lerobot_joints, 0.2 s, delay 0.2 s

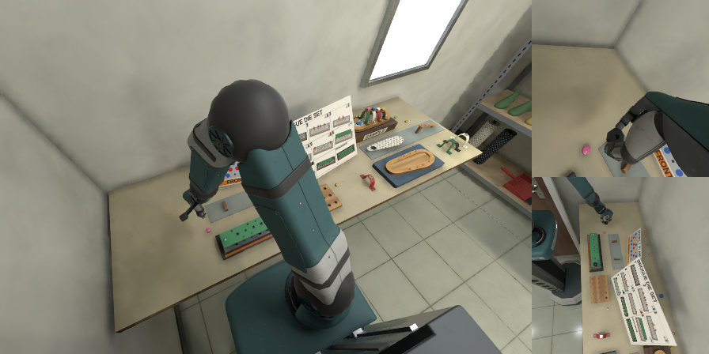R joints -26 25 129 -3 4, 455 216 928, -14 -3 -99, 91 40 -14, 14, tips 15 26 124, 15 66 126, 6 44 65. Torso joints 676. Base. Head -23 52. Camera 9 144 1621, 57 -24 -79, -38 -92 0
{"j1.pos": -26.5, "j2.pos": 24.9, "j3.pos": 129.0, "j4.pos": -2.9, "j5.pos": 3.6, "grip.pos": 15, "thumb_x.pos": 15.4, "thumb_y.pos": 26.3, "thumb_z.pos": 124.3, "index_x.pos": 15.0, "index_y.pos": 66.5, "index_z.pos": 125.5, "middle_x.pos": 6.4, "middle_y.pos": 44.5, "middle_z.pos": 65.1, "t1.pos": 676.4, "forward.pos": 0.0, "left.pos": 0.0, "turn_left.pos": 0.0, "pan.pos": -22.6, "tilt.pos": 51.9}

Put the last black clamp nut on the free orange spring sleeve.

{"j1.pos": -26.4, "j2.pos": 25.0, "j3.pos": 128.9, "j4.pos": -2.8, "j5.pos": 3.6, "grip.pos": 1, "thumb_x.pos": 16.1, "thumb_y.pos": 31.8, "thumb_z.pos": 123.2, "index_x.pos": 15.6, "index_y.pos": 60.8, "index_z.pos": 124.3, "middle_x.pos": 6.3, "middle_y.pos": 44.6, "middle_z.pos": 65.4, "t1.pos": 676.4, "forward.pos": -99.3, "left.pos": 0.7, "turn_left.pos": -0.8, "pan.pos": -22.5, "tilt.pos": 52.0}
